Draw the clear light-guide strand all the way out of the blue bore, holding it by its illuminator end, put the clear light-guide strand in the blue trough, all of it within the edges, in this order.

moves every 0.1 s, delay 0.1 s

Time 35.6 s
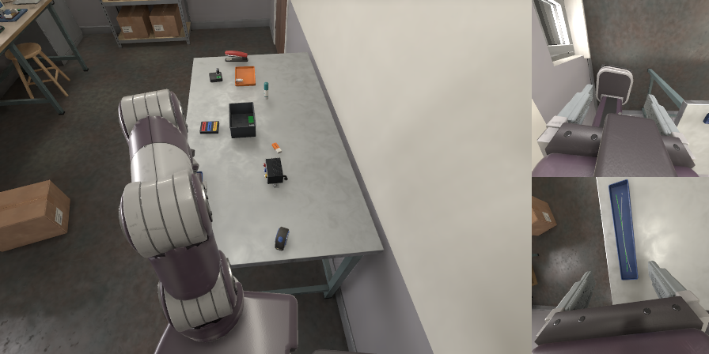C552 R438688374479595521597517517094e461571332 L386678244500600500507500600094e420564221

done
